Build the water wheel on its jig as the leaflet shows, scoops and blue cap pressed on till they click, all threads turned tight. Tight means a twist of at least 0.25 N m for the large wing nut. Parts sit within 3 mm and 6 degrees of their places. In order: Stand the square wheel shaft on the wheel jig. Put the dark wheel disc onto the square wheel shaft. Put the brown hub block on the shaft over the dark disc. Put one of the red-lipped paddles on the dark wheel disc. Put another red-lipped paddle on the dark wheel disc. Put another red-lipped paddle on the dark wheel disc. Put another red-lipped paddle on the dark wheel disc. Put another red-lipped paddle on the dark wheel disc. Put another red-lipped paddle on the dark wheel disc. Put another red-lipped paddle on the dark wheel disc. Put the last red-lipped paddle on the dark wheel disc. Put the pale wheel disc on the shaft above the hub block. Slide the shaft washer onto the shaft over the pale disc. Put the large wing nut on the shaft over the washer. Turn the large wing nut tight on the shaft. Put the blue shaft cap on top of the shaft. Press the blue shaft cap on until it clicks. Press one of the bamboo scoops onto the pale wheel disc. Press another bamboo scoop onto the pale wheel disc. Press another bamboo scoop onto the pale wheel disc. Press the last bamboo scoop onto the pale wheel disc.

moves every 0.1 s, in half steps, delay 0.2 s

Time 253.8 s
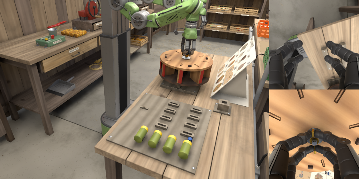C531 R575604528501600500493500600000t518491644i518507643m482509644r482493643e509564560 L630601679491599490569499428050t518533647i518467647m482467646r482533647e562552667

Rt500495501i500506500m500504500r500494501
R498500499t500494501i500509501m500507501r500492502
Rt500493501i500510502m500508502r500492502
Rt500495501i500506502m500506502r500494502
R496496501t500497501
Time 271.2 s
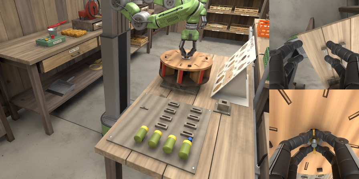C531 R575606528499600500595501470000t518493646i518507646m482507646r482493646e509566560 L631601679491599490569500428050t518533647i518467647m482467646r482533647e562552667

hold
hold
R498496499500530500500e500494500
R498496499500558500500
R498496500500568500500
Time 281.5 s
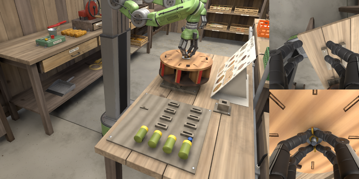C531 R576605528500600500595500531004t518488647i518509646m482511646r482491646e509561560 L631601678491599490569500428050t518533647i518467647m482467646r482533647e562552667

hold
R498490500
R498476500
R497464495498504499500t500495500i500506500m500505500r500494501
R497460488496510499500t500493500i500508500m500507500r500492501
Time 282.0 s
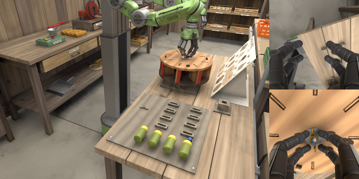C531 R576604528499600500595500531016t518484647i518516647m482516647r482485646e509561560 L631601679491599490569500428050t518533647i518467647m482467646r482533647e562552667

R498462474493516497500r500493500
R501466451491522498500
R500474432487528499500
R502484419485530497500
R501498418485530497500
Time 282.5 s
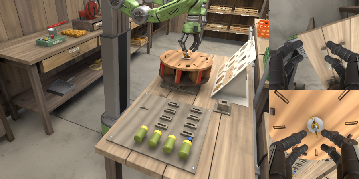C531 R576595522501600495598500520030t518477647i518523647m482523647r482477647e511557559 L630601679491599490569499428050t518533647i518467647m482467646r482533647e562552667

R501508418485532499500
R502516419486532501500
R502522419484532502500e528506471
R502528421484532502500e524504472
R503534425484530502500
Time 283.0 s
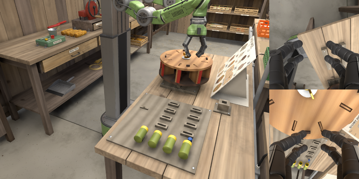C531 R577595499498598483600501491031t518477647i518524647m482523647r482476647e518558551 L631601678491599490569499428050t518533647i518467647m482467646r482533647e562552667

R502536430484528504500
R503538436486528503500
R502534448488524503500
R500526465492516502500
R500516482494508499500
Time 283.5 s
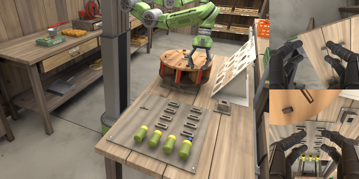C531 R578604479488595472593501463031t518477647i518524647m482523647r482476647e525559542 L631601678491599490569499428050t518533647i518467647m482467646r482533647e562553667

hold
hold
R497498503500500500500
hold
hold
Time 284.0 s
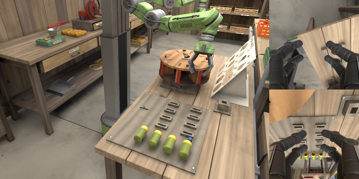C531 R578608474485594469590500456031t518477647i518524647m482523647r482476647e527559540 L631601678491599490569500428050t518533647i518467647m482467646r482533647e562553667

hold
hold
R498502500
hold
hold
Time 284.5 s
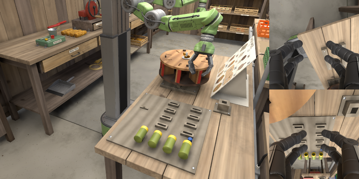C531 R578608474484594469590501456031t518477647i518524647m482523647r482476647e527559540 L631601678491599490569500428050t518533647i518467647m482467646r482533647e562553667

hold
B500498500
B502491500
B503480500
B505469500
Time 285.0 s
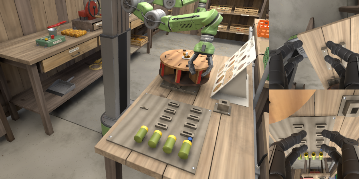C531 R578608474484594469590500456031t518477647i518524647m482523647r482476647e527559540 L630601678491599490569499428050t518533647i518467647m482467646r482533647e562553666

B507460500
B508453500
B509447500
B510442500
B510439500
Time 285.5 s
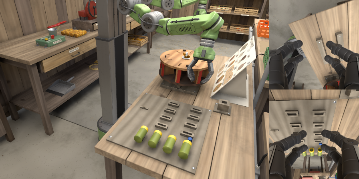C531 R571608450484594469590501456031t518477647i518524647m482523647r482476647e520559517 L623601655491599491569500428050t518533647i518467647m482467646r482533647e555552643

B510438500
B510439500
B510442500
B509446500
B508453500
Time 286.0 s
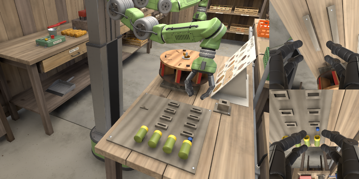C531 R562608422484594469590500456031t518477647i518524647m482523647r482476647e512559491 L615601626491599490569500428050t518533647i518467647m482467646r482533647e547552618

B507461500
B505469500
B503479500
B502489500
hold
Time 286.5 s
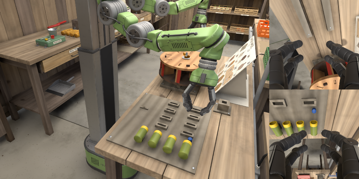C531 R556609400484594470590501456031t518477647i518524647m482523647r482476647e505559468 L608601604491599491569500428050t518533647i518467647m482467646r482533647e540553595

hold
hold
hold
hold
hold
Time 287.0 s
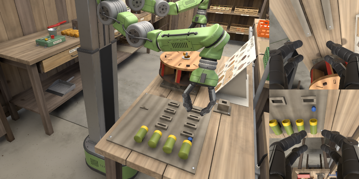C531 R556608400484594469590500456031t518477647i518524647m482523647r482476647e504559465 L608602604491599490569499428050t518533647i518467647m482467646r482533647e539553592

hold
hold
hold
R499500502
R498514500
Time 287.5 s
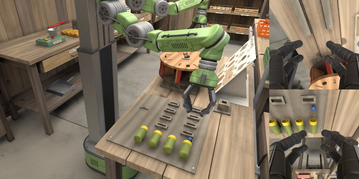C531 R555608399484594469590501456031t518477647i518524647m482523647r482476647e504559465 L608601603491599491569500428050t518533647i518467647m482467646r482533647e539553592

R498532499
R496554499
R496574499
R496582499
R496578499500500498500
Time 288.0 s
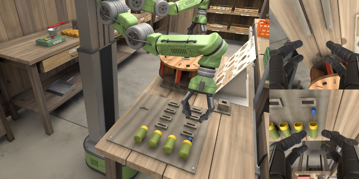C531 R555617399484594469590501455031t518477647i518524647m482523647r482476647e504561465 L608601604491599490569500428050t518533647i518467647m482467646r482533647e539553592

R496560499
R496540499
R496520499
hold
hold
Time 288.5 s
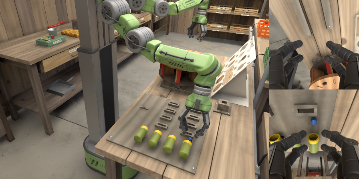C531 R555634398484594470589501455031t518477647i518524647m482523647r482476647e504565465 L608601604491599490569500428050t518533647i518467647m482467646r482533647e539553592

hold
R498516500t500502499i500497499m500496498r500502499
R498532500t500506498i500492498m500491497r500508498
R497536503t500502500i500498500m500497500r500501500
R498530500t500504499i500495499m500495499r500505499
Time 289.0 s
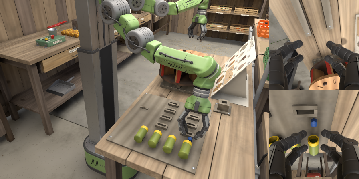C531 R555637398484594470590500455028t518478646i518522646m482521646r482478646e504565465 L608601604491599490569499428050t518533647i518467647m482467646r482533647e539553592

R498528500t500498501i500503501m500504501r500498501
R498522500500500498500r500498501
R497514503i500503501
hold
R498498500
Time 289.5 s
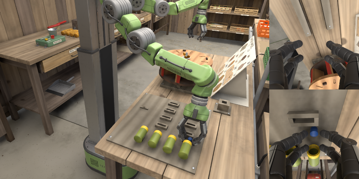C531 R555645398485594469589500455026t518479646i518521646m482520646r482479646e506565464 L608601604491599490569500428050t518533647i518467647m482467646r482533647e539553592

Rt500503500i500497500m500498500r500502500
Rt500505500i500495500m500496500r500505500
Rt500505500i500495500
Rt500505500i500495500m500496500r500505500
Ri500496500m500496500r500504500
Rt500501500i500498500m500499500r500501500
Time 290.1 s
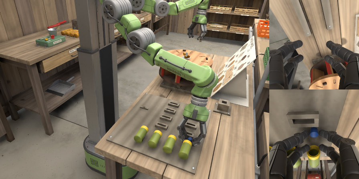C531 R555645398485594469590500455018t518484647i518517647m482518646r482483646e505565464 L608601604491599490569500428050t518533647i518467647m482467646r482533647e539553592

Rt500510496i500485494m500487495r500513495
Rt500518491i500473486m500476488r500524487
Rt500519490i500473485m500477488r500523487
Rt500517492i500476488m500486493r500514493
Rt500515493i500478490m500489495r500511495
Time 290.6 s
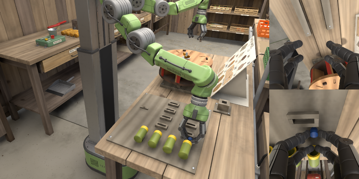C531 R555645398485594469590500455012t518486646i518514646m482506643r482495643e505566464 L608601604491599490569500428050t518533647i518467647m482467646r482533647e539553592

Rt500515494i500479491m500490496r500511496
Rt500514494r500510496
R498496500t500513495i500481492m500491496r500509496
R498486500500498500500t500512495i500482493m500493497r500507497
R499474504500496500500t500511496i500484494m500494498r500506498
R501462520500492500500t500510496i500485494m500496498r500504498
R505452540500486500500t500509497i500486495m500497499r500503499
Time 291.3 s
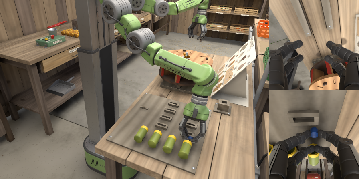C531 R555643398485594469590500456012t518486646i518514646m482506643r482495643e505566464 L608601604491599490569500428050t518533647i518467647m482467646r482533647e539553592

R511446563500478500500t500508497i500488495m500498499r500502499
R515444581500474500500i500489496m500499499r500501499
R517446590500474500500t500507498i500490497m500499500r500500499
R518450592500474502500t500506498i500491497m500501500r500499500
R518456594500474502500
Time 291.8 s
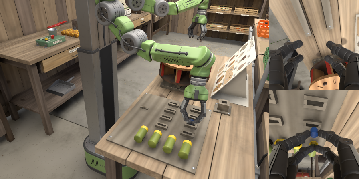C531 R558630413492594467596499473013t518486647i518515647m482507643r482494643e498570474 L608601604491599490569500428050t518533647i518467647m482467646r482533647e539552592

R520458594502474500500i500491497
R519460596502472500500i500492497m500501501
R519460598502472501500
R519462598500472502500
R519464598500474500500t500505498r500499501
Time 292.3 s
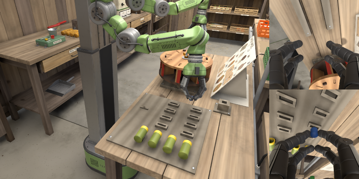C531 R563618439500594466600499498013t518486647i518515647m482509644r482493644e492571485 L608601604491599490569500428050t518533647i518467647m482467646r482533647e540552592

R519466598502474500500
R519466598502472501500
R519468598502472501500i500493498m500501500r500499500
R519468598502474500500
R517470599502474500500i500494498
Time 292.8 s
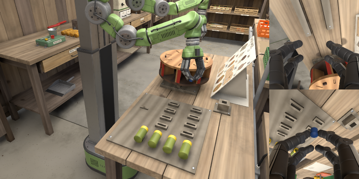C531 R569608466508594467597500523013t518486647i518515647m482509645r482492645e490570493 L608601604491599490569500428050t518533647i518467647m482467646r482533647e540553592

R517470599500472500500i500493497
R519472598502472500500i500492497m500499500r500501500
R519474598502474501500t500506498i500491497r500502500
R519474598502474501500i500490496m500497499r500502499
R519476598502472500500m500498499
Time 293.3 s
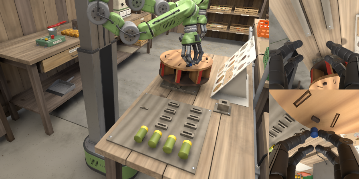C531 R575601493516594470588500547013t518486647i518515647m482510645r482492644e492567500 L608601604491599490569500428050t518533647i518467647m482467646r482533647e540553592

R516480593502474500500i500492497m500500499
R513484583502478500500m500501501r500499501
R511488563502482500500m500501501
R506492542502488500500
R503494520502494500500
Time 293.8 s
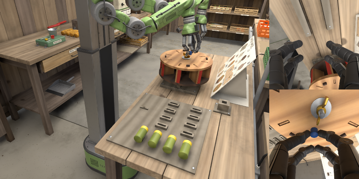C531 R580595518522594475575500566013t518486647i518515647m482509644r482492644e498563508 L608601604491599490569500428050t518533647i518467647m482467646r482533647e539553592

Rt500505498i500493498
Ri500494498m500501500r500499500
hold
Rt500504498i500494498m500502500r500498500
Rm500501500r500499500e493486497
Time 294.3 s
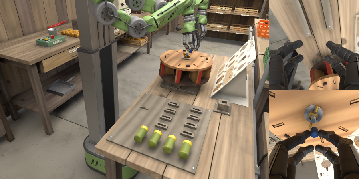C531 R581595522523594476572500569013t518486647i518515647m482510645r482492645e500562510 L608601604491599490569500428050t518533647i518467647m482467646r482533647e539553592

Rt500505498i500493498m500499500r500501500
Rm500499500r500501500
R493500504t500508497i500488496m500495498r500505498
R486500510500500498500t500509496i500486494m500493497r500507497
R482500512i500486495m500495498r500505498e488500501
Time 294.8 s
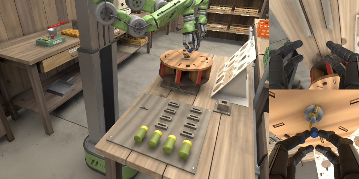C531 R581595523523595476572500569013t518486647i518515647m482509644r482492644e499562510 L608601604491599490569500428050t518533647i518467647m482467646r482533647e539553592

R481500515t500509497i500488496m500497499r500503499e488500501
R484504512t500508497r500502499e492502500
R491508504m500498499e496506499
R496510499i500489496m500499500r500501500e500506498
R498510499t500507498i500490496e500506498
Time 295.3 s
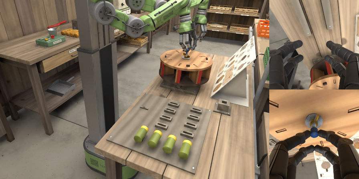C531 R578596526524594476572499569013t518487646i518515647m482507644r482494644e496562510 L608601604491599490569499428050t518533647i518467647m482467646r482533647e539552592

R498508499t500506498m500499500r500501500e500502498
Ri500491497m500501500r500499500e500500498
R498498499501500498500t500505498i500492497
Ri500493498m500502501r500498501
R496498499500500500500i500494498m500502501r500498501
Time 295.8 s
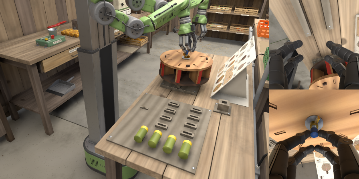C531 R578598526524594476572499569013t518486647i518515647m482508644r482493644e496563510 L608601604491599490569500428050t518533647i518467647m482467646r482533647e539552592

Ri500493497m500501500
R498500500
Rt500502499i500496499
Rt500499500i500500501r500501500
Ri500501500m500501500r500499500
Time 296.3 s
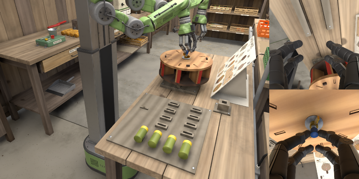C531 R578598526524594477572499569013t518486647i518515647m482510644r482491645e496563510 L608601604491599490569500428050t518533647i518467647m482467646r482533647e539552592

Rt500499500i500502500m500502501r500498500
Rt500498500m500503501r500497500
Rt500497500i500503500m500504501r500497500
Rt500496500i500503500m500506501r500493501
Ri500502499m500506501r500493501
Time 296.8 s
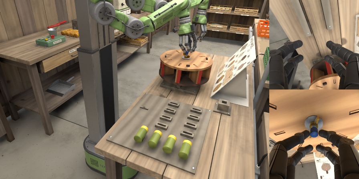C531 R578598526524594477572499569019t518483647i518518647m482512645r482489645e496563510 L608601604491599490569499428050t518533647i518467647m482467646r482533647e539552592

Rm500505501r500494501
Rr500496501
R498496499502500501500m500502501
R498494499505500505500m500502500
R499494496508500508500
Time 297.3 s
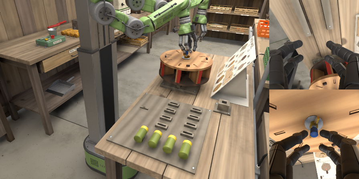C531 R578598526524594477572499569024t518480647i518520646m482518646r482481646e496563510 L608601604491599490569500428050t518533647i518467647m482467646r482533647e539552592

R501494496511500512500
R501494496516500515500
R501494496518500516500
R501492496516500517500
R501492496514500515500
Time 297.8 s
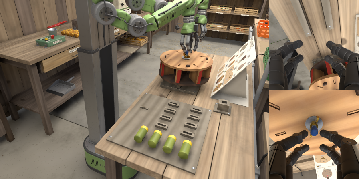C531 R578597525513598487573499569024t518480647i518520646m482520646r482481647e500560509 L608601604491599490569499428050t518533647i518467647m482467646r482533647e539552592

R499494496513500511500
R499496496512500509500
R500496498508500508500
R498496499
hold
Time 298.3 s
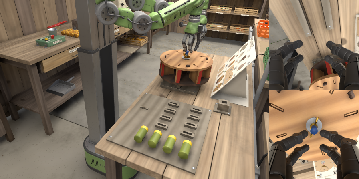C531 R579596525501600499573500569024t518480647i518520646m482520646r482481647e506556507 L608601604491599490569499428050t518533647i518467647m482467646r482533647e539552592

hold
Rt500506500i500495500m500495500r500505500
hold
Rt500506500i500495500r500505500
Rt500506500i500495500m500495500r500505500
Rt500506500i500495500m500495500r500505500
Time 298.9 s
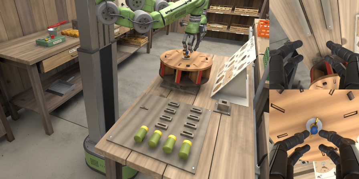C531 R578595525500600500573500569017t518484647i518517647m482517646r482484647e507555507 L608601604491599490569499428050t518533647i518467647m482467646r482533647e539552592

Rt500506500i500495500m500495500r500505500
Rt500506500i500495500m500495500r500505500
Ri500495500m500495500r500505500
R498504499i500495500m500495500r500505500
R498510499t500502499i500497500m500497500r500502500
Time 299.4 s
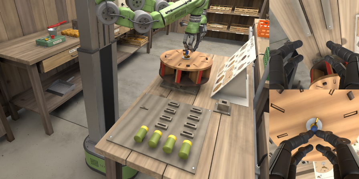C531 R579595525500600500573500569000t518494647i518510647m482510647r482491647e507555507 L608601604491599490569500428050t518533647i518467647m482467646r482533647e539552592

R496514499t500510495i500487494m500488494r500513494
R496518499t500509496i500490495m500491495r500509495
R496524499
R496528499m500493497
R496532499
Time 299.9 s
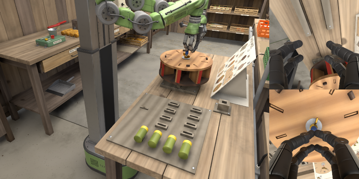C531 R579597525501600500572500569000t518494647i518508647m482506646r482495646e507556507 L607601604491599490569499428050t518533647i518467647m482467646r482533647e539552592

Rr500508497
hold
hold
hold
hold
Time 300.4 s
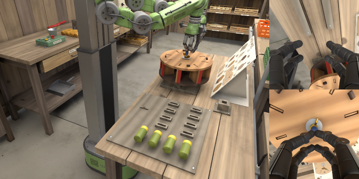C531 R579597525501600501572499569000t518495646i518509646m482507646r482495646e507556507 L607601604491599490569499428050t518533647i518467647m482467646r482533647e540553592

hold
R496514499
R496498499
R497478495498496499500t500500499i500497498m500500499r500500499
R495462487498490499500t500485500i500511500m500513500r500486500
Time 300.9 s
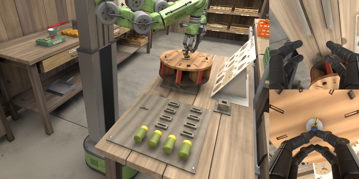C531 R578597525500600500572500569000t518496647i518508646m482507646r482495646e507556507 L608601604491599490569500428050t518533647i518467647m482467646r482533647e540553592

R488460466500484500500t500478500i500520500m500521500r500477500
R480468443500478500500t500479500i500520501m500520501r500479501
R476482424498470500500
R475494411498466500500
R474502406498466500500r500498500
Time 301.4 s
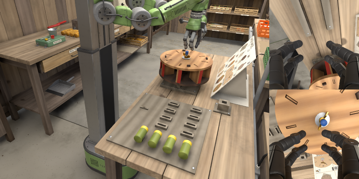C531 R576589516500600500562500579037t518473647i518526647m482526646r482474647e505551504 L608601604491599490569499428050t518533647i518467647m482467646r482533647e539552592

R470508406497464503500
R466514407497464503500
R464516408496464501500
R462518408496464501500
R460520411496466501500
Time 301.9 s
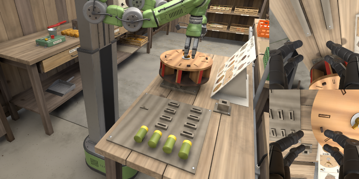C531 R569591491499600498532502595043t518471646i518529647m482529647r482471647e496550495 L608601604491599490569500428050t518533647i518467647m482467646r482533647e540552592

R457524414498466500500e465498484 Le502502500
R457526414498464500500e468508485
R456528416496464501500e470518487
R452528417496464501500
R452526417496464499500
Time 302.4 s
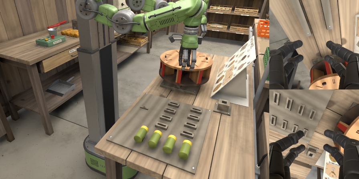C531 R558597467500600497499503600043t518471646i518529647m482529647r482471647e487552490 L608601604491599490569499428050t518533647i518467647m482467646r482533647e540553592

R450530419498464499500
R447532422498466499500
R445534423496466499500
R443536425496464501500
R442534427496464501500
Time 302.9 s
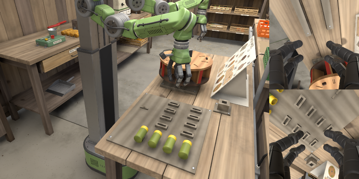C531 R545605444503600495466505594043t518471646i518529647m482529647r482471647e479555487 L608601604491599490569499428050t518533647i518467647m482467646r482533647e540553592

R440534430498464499500
R438538430498464499500
R437538433498466499500
R435538433498464499500
R433538436496464499500
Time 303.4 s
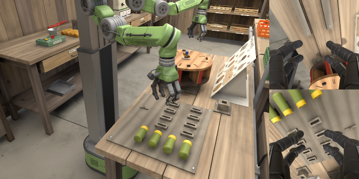C531 R530615425505600495437507577043t518471646i518529647m482529647r482471647e475558485 L608601604491599490569499428050t518533647i518467647m482467646r482533647e540553592

R432540440496464499500
R434538448498468499500e492502483
R438534455498470499500e493500481
R451526468498476499500e494502485
R466518479498484500500e496502491
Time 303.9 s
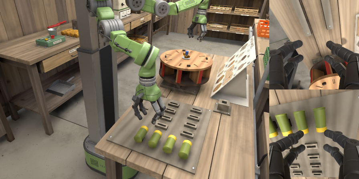C531 R513626408509600496416509553043t518471646i518529647m482529647r482471647e473560480 L608601604491599490569500428050t518533647i518467647m482467646r482533647e540553592

R483508490
R493500497
R499498502500500500500
R499498502
hold
